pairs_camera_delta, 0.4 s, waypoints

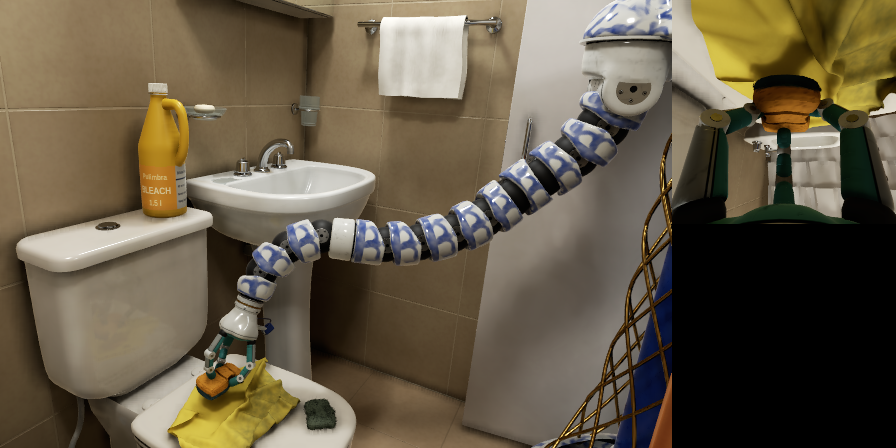R -255 331 1011, -37 93 -8, 36 6 -93, 39, tips 0 -29 147, 27 18 147, -19 11 146. Camera 1130, 5 -96 -29

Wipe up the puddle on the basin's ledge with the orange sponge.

position x=+3 y=-59 z=-20 rotation rx=+0.0 ry=-0.4 rz=-0.1 grip=-15 thumb thumb_x=+0 thumb_y=+5 thumb_z=-1 index index_x=-5 index_y=-6 index_z=-2 middle middle_x=+1 middle_y=+0 middle_z=-1
